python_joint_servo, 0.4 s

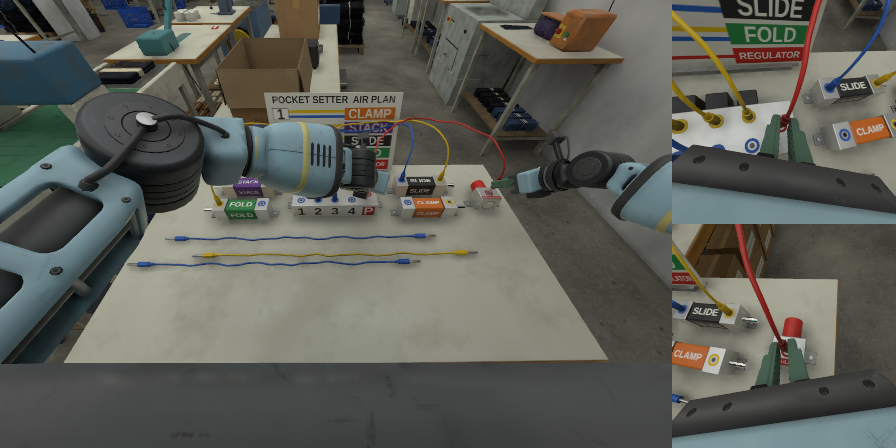R joints 108 62 -101 73 104 -31 -17, 662 -460 894, 64 23 -74, 34 -94 0, 12. L joints 120 -4 -122 68 62 -41 77, 657 -91 894, 63 -24 -74, -34 -94 1, 12. Torso joints 429. Base. Head 0 52. Camera 177 0 1331, 61 0 -79, 0 -100 0
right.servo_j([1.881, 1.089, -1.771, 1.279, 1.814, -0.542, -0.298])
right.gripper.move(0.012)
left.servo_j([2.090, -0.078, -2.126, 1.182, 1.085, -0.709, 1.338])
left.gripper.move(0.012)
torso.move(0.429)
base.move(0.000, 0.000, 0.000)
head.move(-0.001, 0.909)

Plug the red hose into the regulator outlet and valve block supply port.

right.servo_j([1.846, 1.067, -1.759, 1.241, 1.838, -0.542, -0.328])
right.gripper.move(0.000)
left.servo_j([2.058, -0.085, -2.131, 1.151, 1.073, -0.696, 1.332])
left.gripper.move(0.000)
